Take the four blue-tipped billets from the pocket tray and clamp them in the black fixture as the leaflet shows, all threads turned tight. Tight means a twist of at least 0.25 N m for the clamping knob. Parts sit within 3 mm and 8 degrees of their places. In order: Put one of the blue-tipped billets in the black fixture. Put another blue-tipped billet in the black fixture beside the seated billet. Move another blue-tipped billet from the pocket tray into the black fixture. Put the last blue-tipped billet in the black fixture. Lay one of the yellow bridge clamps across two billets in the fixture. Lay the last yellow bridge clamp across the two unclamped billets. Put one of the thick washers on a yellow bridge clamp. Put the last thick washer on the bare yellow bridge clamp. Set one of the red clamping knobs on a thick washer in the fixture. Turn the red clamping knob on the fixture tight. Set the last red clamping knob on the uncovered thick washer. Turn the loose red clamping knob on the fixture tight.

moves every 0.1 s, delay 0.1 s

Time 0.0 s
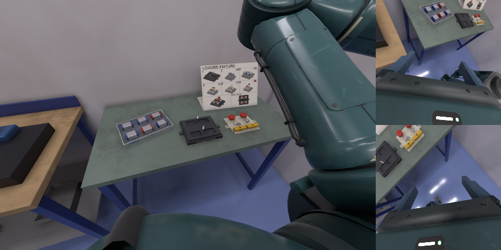C542 R603563306511589544597500475110e532504320 L377570268538564567592481465110e388580181 E480542

hold
B502500496
B506500486
B513500472
B520500458
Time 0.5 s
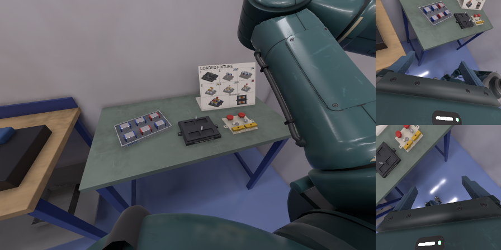C542 R603563306511589545597500475110e532504320 L377570268538564567592481465110e388581182 E480542

B525499446
B530499437
B533498430
B535498424
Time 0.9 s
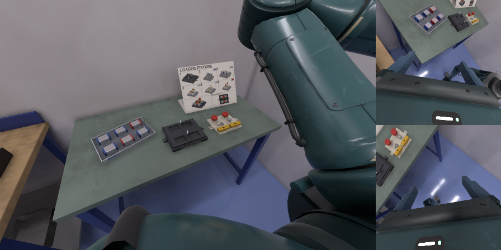C542 R603563306511589545597500475110e532504320 L377570268538564567592481465110e388580181 E480542

B536498422
B536498423
B534498427
B531499433
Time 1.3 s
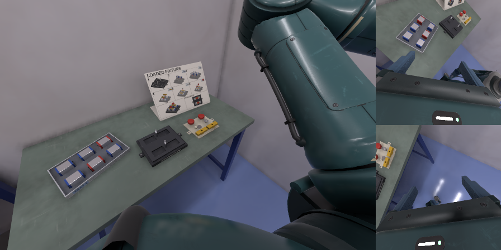C542 R603563306511589545597500475110e533504320 L377570268539564566592481465110e388580181 E480542

B526499442
B521499453
B516500466
B509500480
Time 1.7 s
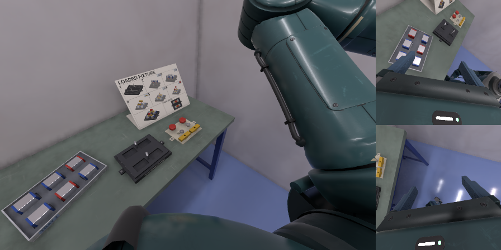C542 R603563306511589544597500475110e532504320 L377570268539564566592481465110e388580181 E480542

hold
hold
hold
hold
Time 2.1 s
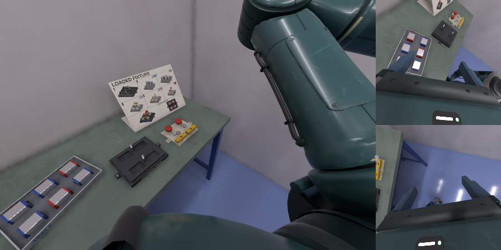C542 R603563306511589545597500475110e532504320 L377570268538564567592481465110e388580181 E480542

hold
hold
hold
E505500
E526502
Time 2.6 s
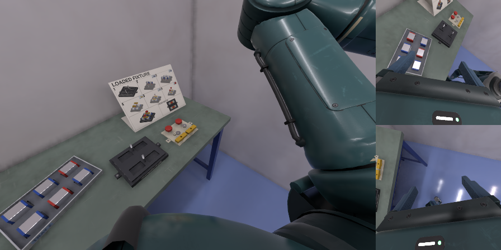C542 R603563306511589544597500475110e533504320 L377570269539564567592481465110e388580181 E481542

E558505
E592507
E617509
E627510
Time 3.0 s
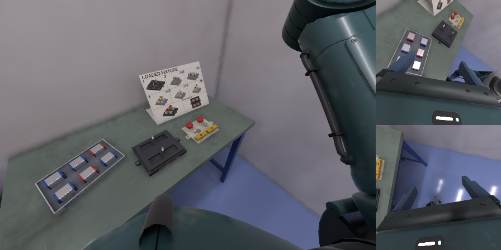C543 R621563271524589539585500447110e558503306 L394570304557564552577481439110e378580218 E498543

E619509
E594507
E557505
hold
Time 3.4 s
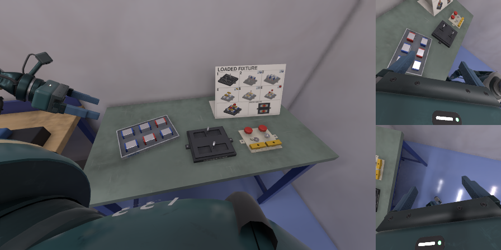C545 R627562217538589525554500416110e584503275 L435569343573564523544481412110e384579271 E523545

hold
hold
hold
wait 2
L502508508501500500460
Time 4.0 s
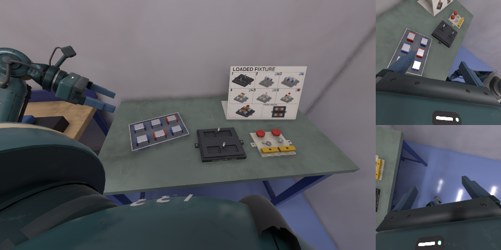C546 R626562213539589524551500414110e586503272 L439569345574564520541481411110e386579275 E525546

L505516517503500499460
L507525525504501499460
L508531531505501499463
L509535535505501499500
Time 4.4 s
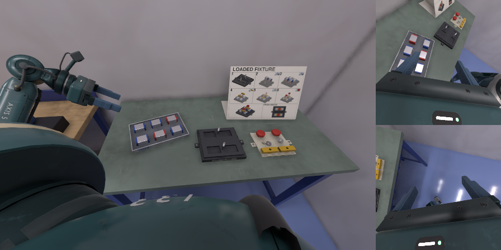C546 R626562213539589524551500414110e586503272 L441576352575562522540484410082e387580277 E525546

L509536537506500499500
L509536537506500499500
L510536537506500498500
L510537538506500499500
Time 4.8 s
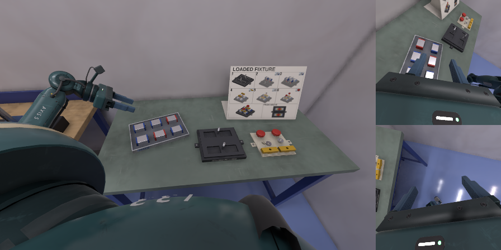C546 R626562213539589524551500414110e586503272 L445591367576559526538490408058e390582284 E525546

L510538538506500499500
L510539535506500499500
L510540532505500499500
L509539527504500499500
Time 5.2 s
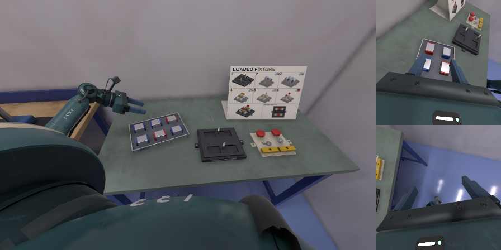C546 R626562213539589524551500414110e586503272 L450607382578556529537497407058e398586293 E525546

L509536520503500499500
L507529512502500500500
L504521506
L502512502
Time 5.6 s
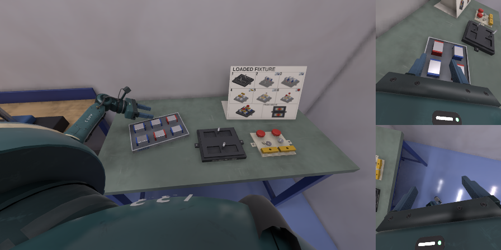C546 R626562213539589524551500414110e586503272 L453621389579554530536500407058e405590297 E525546

L501507500
hold
L500501501
hold
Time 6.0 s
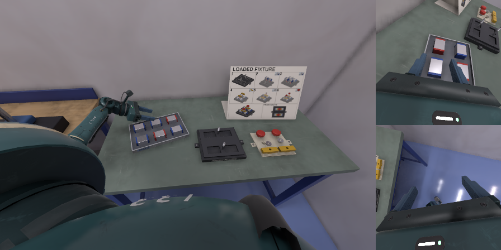C546 R626562213539589524551500414110e586503272 L453623389578554531536500407058e406591297 E525546

hold
hold
L502506500
L505512501
L508520502501501500500e513509502
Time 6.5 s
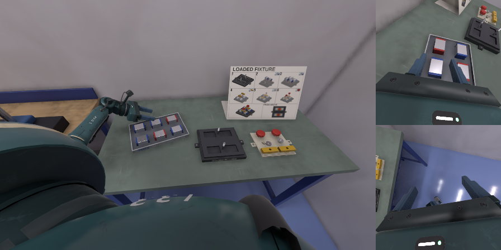C546 R626562213539589524551500414110e586503272 L454625390578554531537500407058e407592298 E525546

L509523502
L507524501
L503521501
L501517500
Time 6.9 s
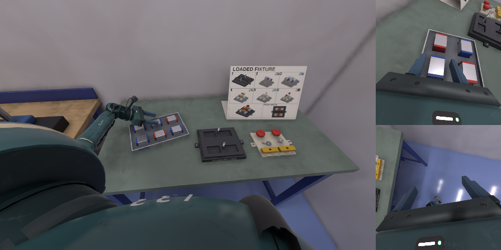C546 R626562213539589524551500414110e586503272 L457634390579554530536501407058e412595299 E525546

L500511500500500500470
L500506501
hold
L500502500
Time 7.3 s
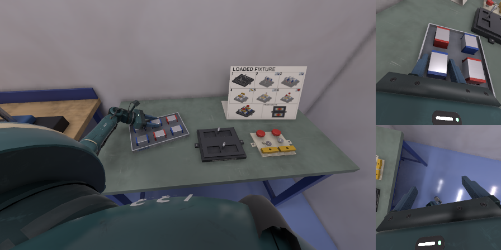C546 R626562213539589524551500414110e586503272 L457638391579553530535501406042e414595300 E525546

hold
hold
L501490499
L506478498
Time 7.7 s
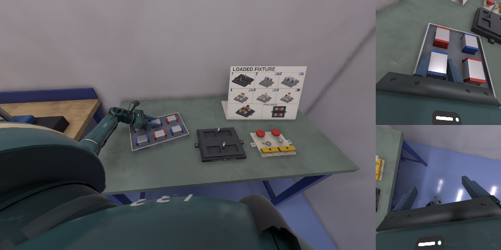C546 R626562213539589524551500414110e586503272 L457637390579554530535500406040e413595299 E525546

L521470497500502499500
L536472492500503499500
L548478490500504499500e508505500
L553485488500504500500e514508502
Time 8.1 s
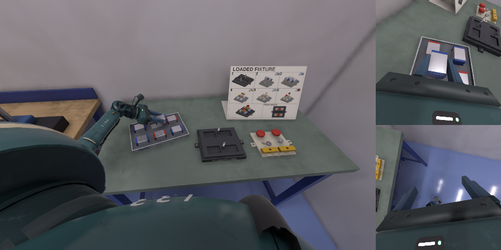C546 R626562213539589524551500414110e586503272 L470627388580554528532500405040e412595298 E525546

L555489488500505500500
L555490488500505499500
L555491488500505499500
L555491488500504499500
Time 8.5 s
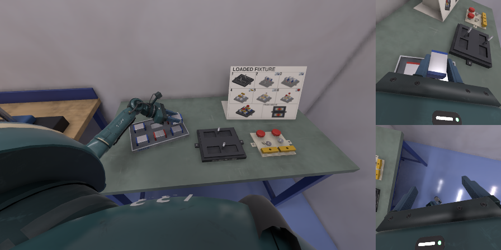C546 R626562213539589524551500414110e586503272 L493623383582553522526500403040e420598301 E525546

L554491488500504500500
L554491488500504500500e528505510
L555491489500505500500e532504510
L555491488500505500500
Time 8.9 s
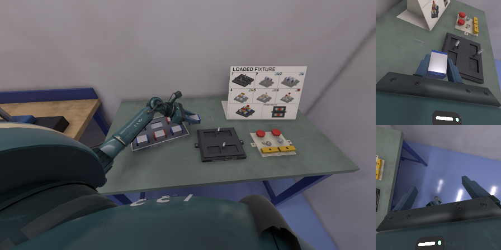C546 R626562213539589524551500414110e586503272 L516620378583554517520500402040e431600305 E525546

L554491489500504500500
L554492488500504499500
L554495488500504499500
L552501489500504500500
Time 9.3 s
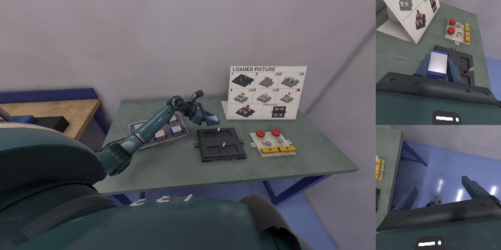C546 R626562213539589524551500414110e586503272 L539617373584553512514500401040e445599310 E525546

L545514491500503500500
L534526493500503500500e531502497
L519529495
L507524498
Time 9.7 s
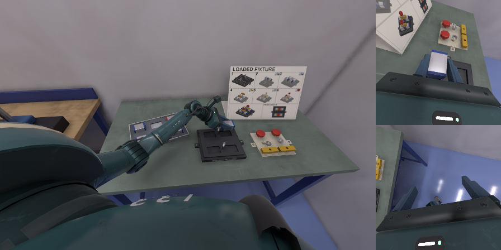C546 R626562213539589524551500414110e586503272 L554625370584554508509500400040e457599310 E525546

L501516500
L500509500
hold
L499501500
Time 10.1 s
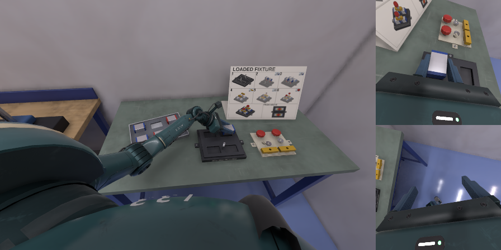C546 R626562213539589524551500414110e586503272 L554630370584554508509500400040e458600309 E525546

hold
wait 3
L498501500
L496503499500501500500
L495504499
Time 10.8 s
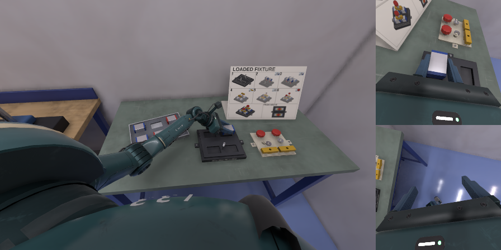C546 R626562213539589524551500414110e586503272 L554630370584554508509500400040e458600309 E525546

L496504500
L497504500
L498504500
L499505500
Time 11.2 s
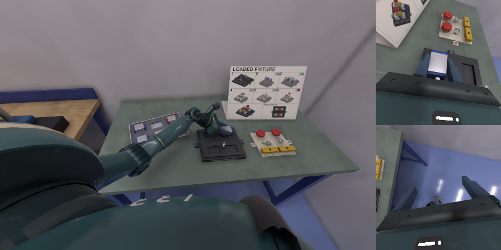C546 R626562213539589524551500414110e586503272 L552632370584554507508500400040e457600308 E525546

L500505500
L500508499
L500500500500500500500
hold
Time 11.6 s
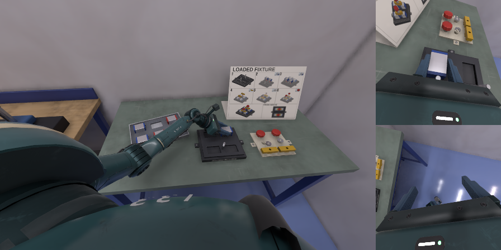C546 R626562213539589524551500414110e586503272 L552633370584553507509500400040e457600309 E525546

hold
hold
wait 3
L500499500500501500500
L501498499
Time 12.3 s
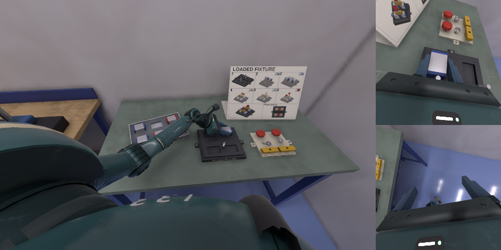C546 R626562213539589524551500414110e586503272 L552633370584554507508500400040e457600308 E525546

hold
L501501500
L500504500
L500504500
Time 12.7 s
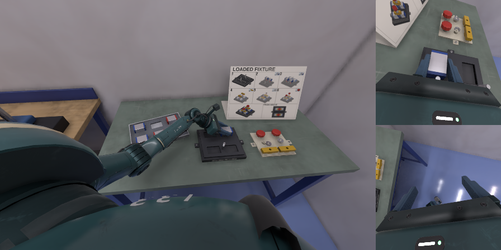C546 R626562213539589524551500414110e586503272 L553633370584553507508500400040e458600308 E525546

L499505500
L499505500
L499504500
hold
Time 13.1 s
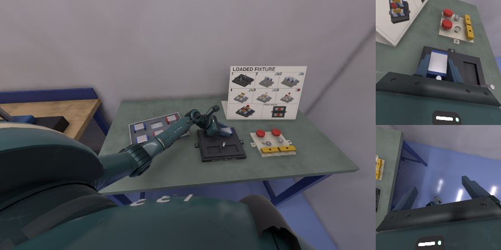C546 R626562213539589524551500414110e586503272 L553635370585553507508500400040e458600308 E525546

hold
L500500500500500500500
hold
hold
hold
L500500500500500500500
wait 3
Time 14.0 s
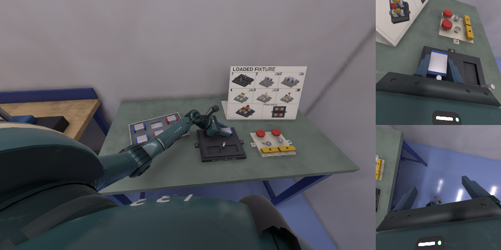C546 R626562213539589524551500414110e586503272 L553635370585552507508500400040e458600308 E525546

L500500500500500500514
hold
hold
hold
hold
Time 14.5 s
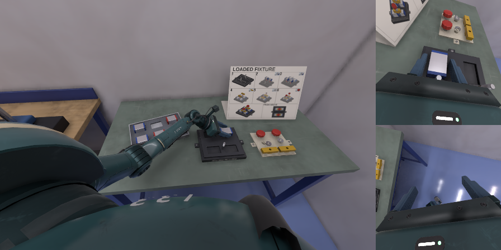C546 R626562213539589524551500414110e586503272 L553635370585552507508500400054e458600308 E525546

hold
L498489500500500501500
L493479500
L479477502500498500500
L463483503500496500504
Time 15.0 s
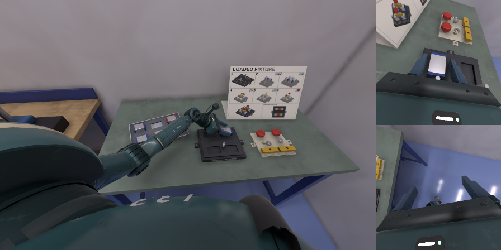C546 R626562213539589524551500414110e586503272 L551629370585553507508500400054e453600309 E525546

L452490505499494500500
L448496505499494501500
L447501506500494501500e463504486
L447502506500493501500
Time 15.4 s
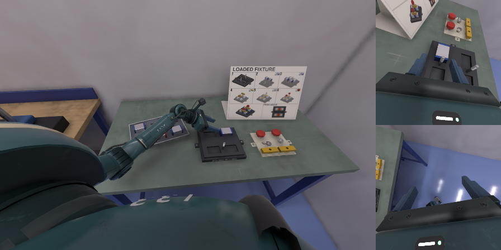C546 R626562213539589524551500414110e586503272 L531625372583554514517500401058e436602304 E525546

L447503505499493501500
L447502506500493501500
L447502506500494500500
L447503506500494501500
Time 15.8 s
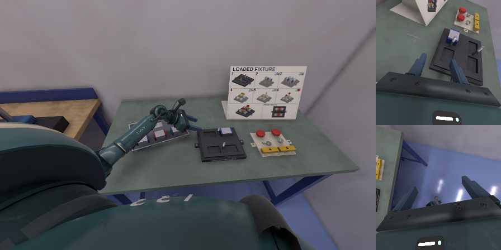C546 R626562213539589524551500414110e586503272 L508626374580555523527500404058e421601298 E525546

L451503505499494501500e474494485
L457502505500495501500e480495486
L468503504500496500500
L479504502500497500500
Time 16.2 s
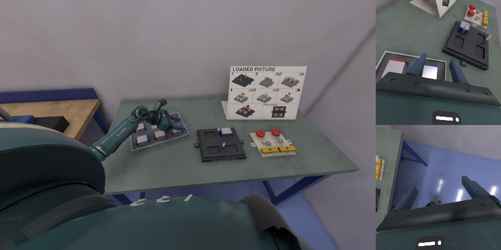C546 R626562213539589524551500414110e586503272 L489627377578556529534500406058e412599293 E525546

L490504501
L497503501
L500503500
hold
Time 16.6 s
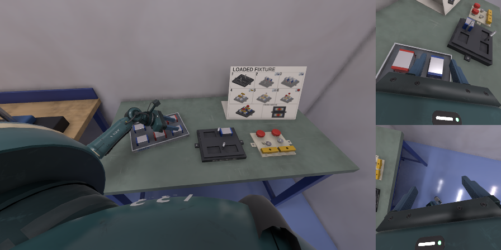C546 R626562213539589524551500414110e586503272 L485629377578556530536500407058e411599292 E525546

hold
hold
hold
L503506501
L506513502
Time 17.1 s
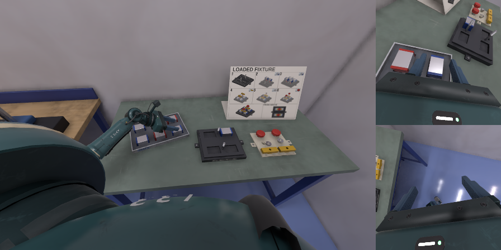C546 R626562213539589524551500414110e586503272 L485630377578556530536500407058e412599292 E525546

L506518502
L504519502500501501500
L502516500
L500512500500500500470
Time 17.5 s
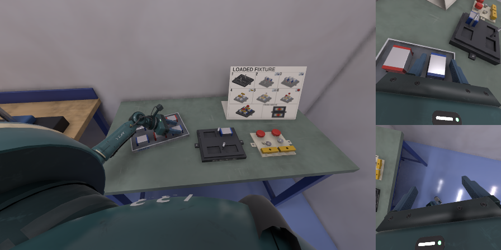C546 R626562213539589524551500414110e586503272 L487637377577556529535500406058e415601292 E525546

L499507500
L499504500
hold
hold
